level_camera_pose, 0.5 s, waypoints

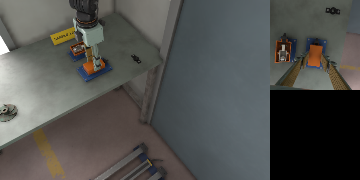R -167 780 730, 0 100 0, 59 0 -81, 54. Camera 835, 5 81 59, 100 -6 0
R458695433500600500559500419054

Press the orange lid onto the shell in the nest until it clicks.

R458695433500600499559500419040
